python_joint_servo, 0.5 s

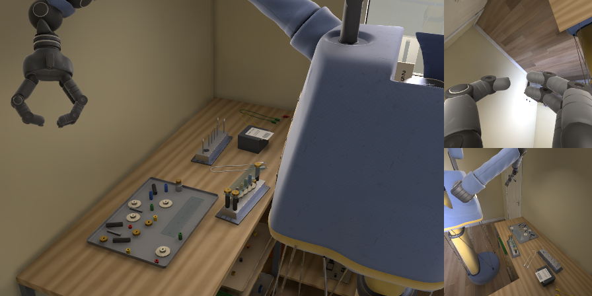R joints 125 9 -113 94 -23 49 -23, 653 299 627, -33 53 -78, -69 -70 -19, 27, tips 0 -25 158, 15 24 160, -15 24 160. Torso joints 850. Base. Camera -69 1045 1127, 32 -80 -50, -93 -38 1
arm.servo_j([2.181, 0.163, -1.970, 1.642, -0.402, 0.851, -0.409])
arm.gripper.move(0.027)
arm.move_thumb(0.000, -0.025, 0.158)
arm.move_index(0.015, 0.024, 0.160)
arm.move_middle(-0.015, 0.024, 0.160)
torso.move(0.850)
base.move(0.000, 0.000, 0.000)

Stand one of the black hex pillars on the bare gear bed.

arm.servo_j([2.017, 0.244, -1.994, 1.715, -0.703, 0.601, 0.033])
